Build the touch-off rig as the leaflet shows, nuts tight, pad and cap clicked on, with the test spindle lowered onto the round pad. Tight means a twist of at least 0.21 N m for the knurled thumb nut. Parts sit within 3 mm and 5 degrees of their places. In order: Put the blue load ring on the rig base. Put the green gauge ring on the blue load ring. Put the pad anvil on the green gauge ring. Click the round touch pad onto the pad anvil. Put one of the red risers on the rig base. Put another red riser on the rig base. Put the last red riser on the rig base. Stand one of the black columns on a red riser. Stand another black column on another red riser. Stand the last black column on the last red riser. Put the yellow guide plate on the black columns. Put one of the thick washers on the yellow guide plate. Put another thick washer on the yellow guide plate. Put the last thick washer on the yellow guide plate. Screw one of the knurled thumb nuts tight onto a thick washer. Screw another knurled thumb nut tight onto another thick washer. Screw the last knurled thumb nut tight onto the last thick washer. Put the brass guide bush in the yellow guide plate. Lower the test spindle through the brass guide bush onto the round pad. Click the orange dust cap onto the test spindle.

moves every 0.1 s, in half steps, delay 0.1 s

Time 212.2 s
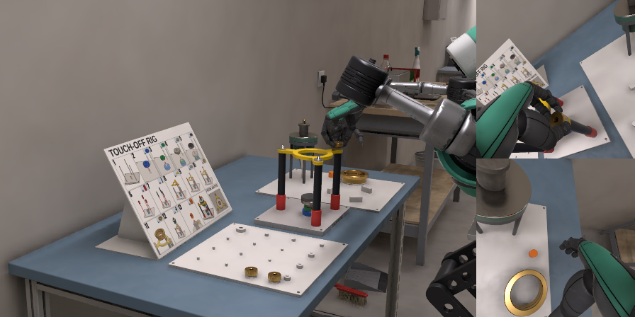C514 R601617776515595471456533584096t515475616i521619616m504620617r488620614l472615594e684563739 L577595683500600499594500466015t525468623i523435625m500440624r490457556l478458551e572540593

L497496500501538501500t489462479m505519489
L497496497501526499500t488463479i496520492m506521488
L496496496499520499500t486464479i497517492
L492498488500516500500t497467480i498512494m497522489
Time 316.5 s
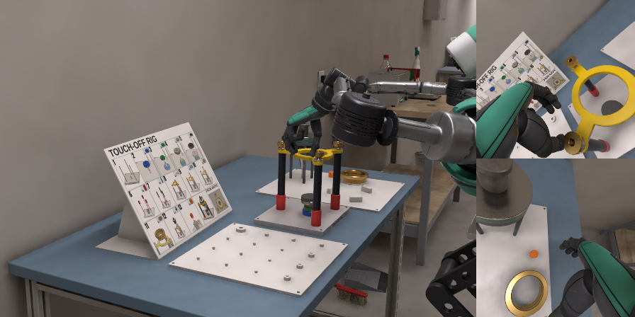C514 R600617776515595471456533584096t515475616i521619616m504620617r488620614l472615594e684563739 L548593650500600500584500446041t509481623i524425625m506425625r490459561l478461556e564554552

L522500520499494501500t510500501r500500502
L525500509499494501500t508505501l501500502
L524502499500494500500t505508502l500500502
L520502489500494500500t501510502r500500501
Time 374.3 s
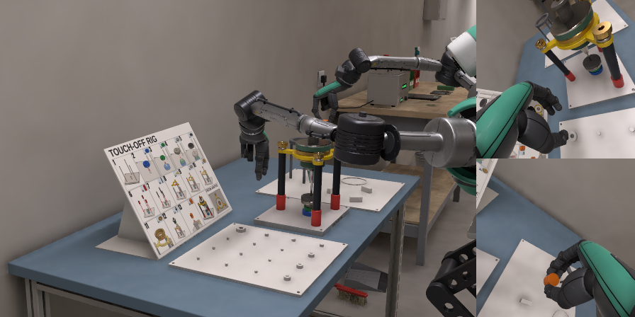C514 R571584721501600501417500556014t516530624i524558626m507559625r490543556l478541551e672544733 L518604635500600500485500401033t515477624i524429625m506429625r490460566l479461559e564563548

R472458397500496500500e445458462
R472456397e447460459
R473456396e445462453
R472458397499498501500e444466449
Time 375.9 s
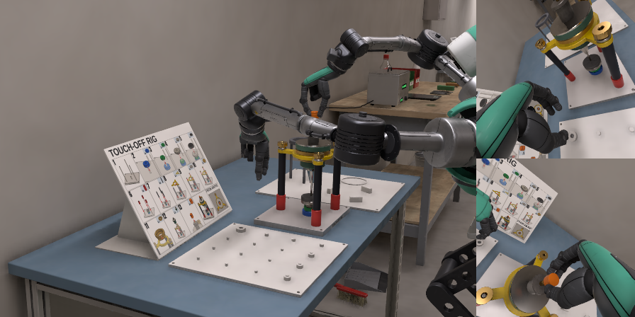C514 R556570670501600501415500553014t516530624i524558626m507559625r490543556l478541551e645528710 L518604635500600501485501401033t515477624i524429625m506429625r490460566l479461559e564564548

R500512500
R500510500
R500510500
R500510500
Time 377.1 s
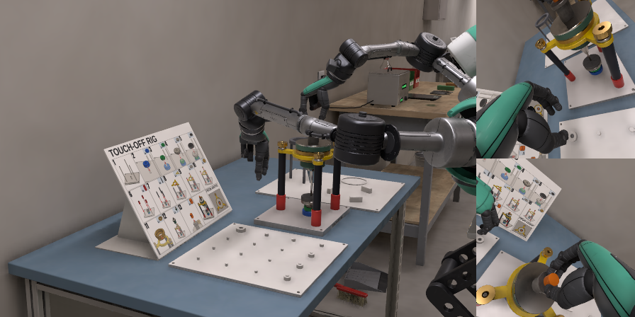C514 R556577670501600501415500553014t515530624i524558626m507559625r490543556l478541551e644530711 L518604635500600500485500401033t515477624i524429625m506429625r490460566l479461559e564564548

hold
Rt502517495i498492497m499493497
R501500499t503525491i497488495m499489495l500500501
R501504499t503526490i497487495
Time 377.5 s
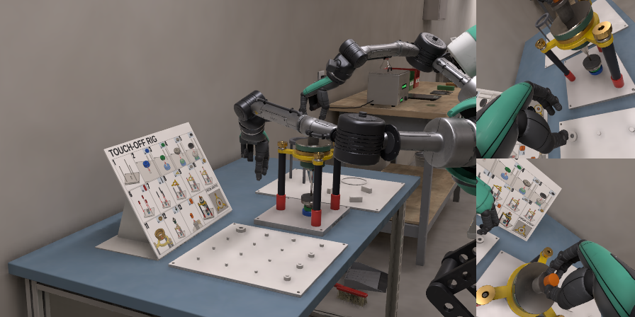C514 R556577670501600501415500553014t515529624i524558626m506559625r490543556l478541551e644530711 L518604635500600501485500401033t515477624i524429625m506429625r490460566l479461559e564564548

R500512500t503526490m500488495
R500516500i497486495
R501520501t503529489i497484494m500486494
Rt504532487i496482493m499484492l500500499
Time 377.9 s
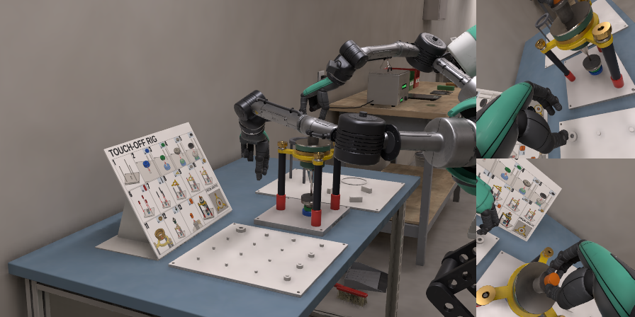C514 R556577670500600501416500553013t515531624i524558626m506559625r490543556l478542551e644531711 L518604635500600501485501401033t515477624i524429625m506429625r490460566l479461559e564563548

R500516500t504535484i495481492m499483491
R500506500i495482492
R500496500t505535484
R501494499
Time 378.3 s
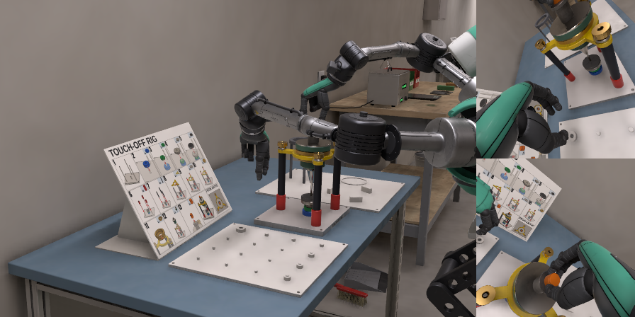C514 R556578670500600501416499554013t515530624i523558626m506558625r490543556l478542551e644531711 L518604635500600501485501401033t515477624i524429625m506429625r490460566l479461559e564564548

hold
hold
R501496499
Rt503528489i496486494m498486493
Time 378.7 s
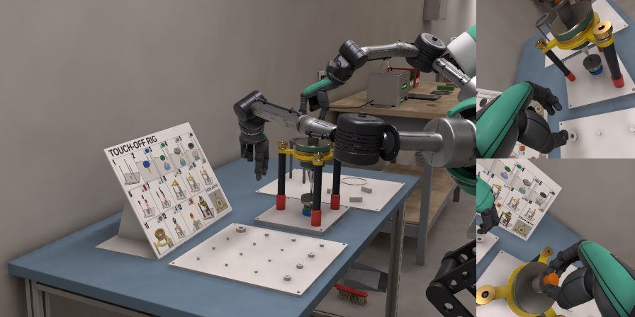C514 R556577671501600501416500554012t516530624i525557626m508559625r490543556l478541550e644531711 L518604635500600500485500401033t515477624i524429625m506429625r490460566l479461559e564564548

Rt501510497i498495498m499495498
R501494499t500499500i500501500m500501500
R501490499t500499500i500501500
R500484500t500499500i500501500m500502500
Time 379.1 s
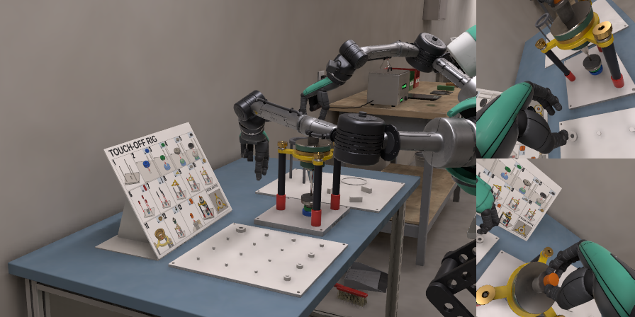C514 R556577670501600501415500553015t515529624i526558626m508560626r490543556l478541550e644531711 L518604635500600501485500401033t515477624i524429625m506429625r490460566l479461559e564564548

R504468504t500498500i500502500m500502500
R511458514500502500500t500496499i500504499m500504499
R530472543500506500500t500498500i500506500r500499502l500499501
R547496574500510500500t500501500i499505500m499502500r500500504l500499503e557502546
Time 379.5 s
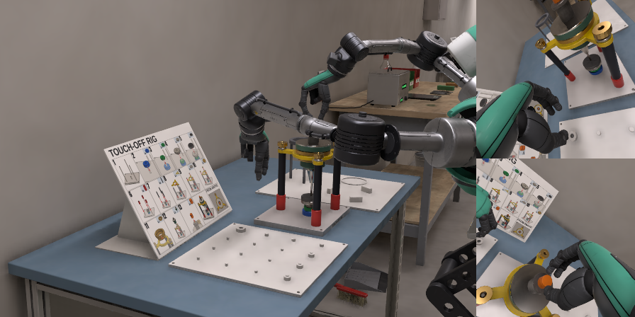C514 R557571671501600501416500554020t515526624i526561626m508563626r490543556l478541550e645529711 L518604635500600501485501401033t515477624i524429625m506429625r490460566l479461559e564563548

R558512591500512500500t500503500r500499503l501498506e569510556
R561516594500512500500t500503500i498500500r500498506l501500504e576518557
R562516592500510500500r500499504l501500502e575524553
R561518591500510497500r500501504l501500502e575528548
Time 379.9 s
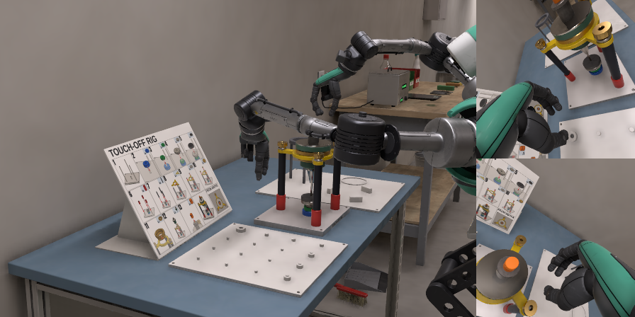C514 R568572688500600501420499560022t515528624i525565626m507565626r490541560l478540555e659531722 L518604635500600501485501401033t515477624i524429625m506429625r490460566l479461559e564564548

R558516591501512499500r500500502
R558518591500512500500r500500502
R559516592500512500500l500500502
R561516591500512497500r500500501
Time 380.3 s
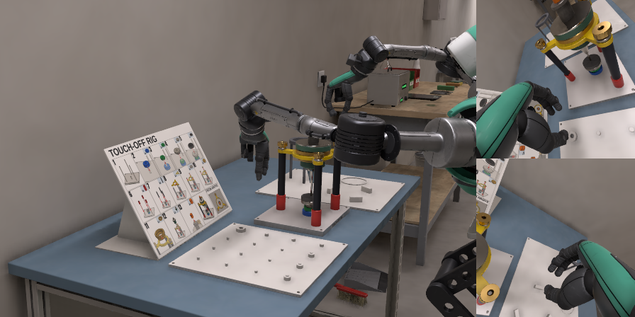C514 R580576707500600500425499566021t515528624i524565626m507565626r490541564l479540557e675538731 L518604635500600501485501401033t515477624i524429625m506429625r490460566l479461559e564564548

R557514584501510499500r500499501
R549514572500508500500
R534510553500506500500l501499501
R522506535501506499500e524512502
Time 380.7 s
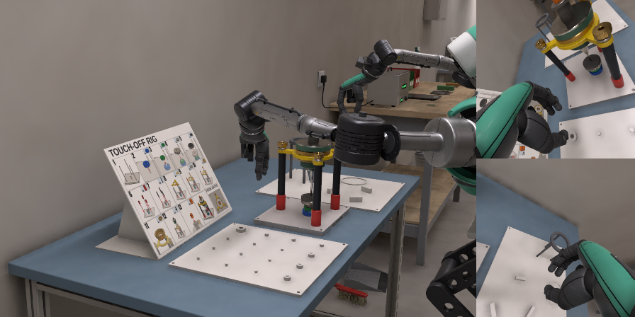C514 R591579723500600500430500571021t515528624i524565626m507565626r490540566l478540559e689547735 L518604635500600501485501401033t515477624i524429625m506429625r490460566l479461559e564564548

R509502516e513498499
hold
hold
hold
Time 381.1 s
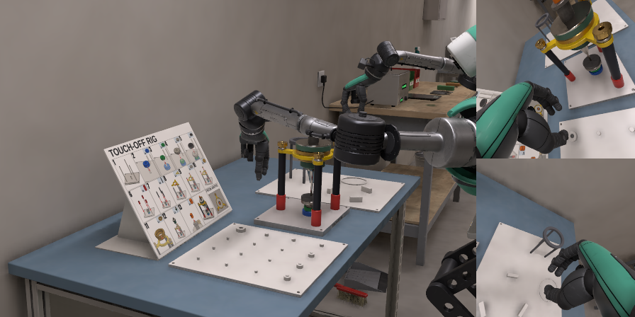C514 R595580729500600500432500573021t515528624i524565626m507565626r490540566l479539560e693548736 L518604635500600501485501401033t515477624i524429625m506429625r490460566l479461559e564563548

hold
hold
hold
hold
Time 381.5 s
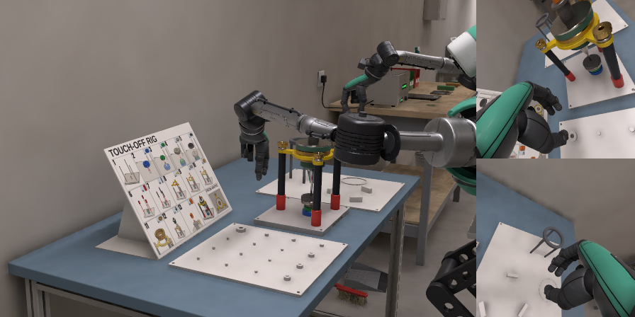C514 R595580729500600501432500573021t515528624i524565626m507565626r490540566l479539560e693548735 L518604635500600500485500401033t515477624i524429625m506429625r490460566l479461559e564563548

hold
hold
hold
hold
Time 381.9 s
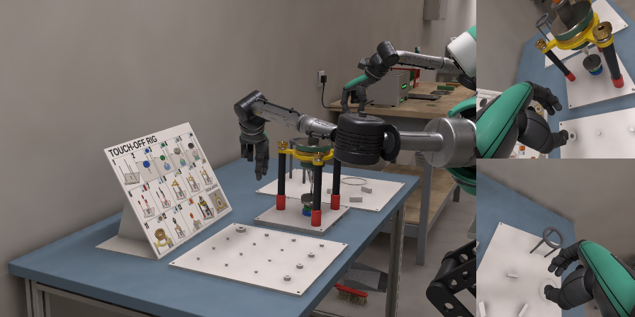C514 R595580729500600501432500573021t515528624i524565626m507565626r490540566l479539560e693548735 L518604635500600501485500401033t515477624i524429625m506429625r490460566l479461559e564563548

done
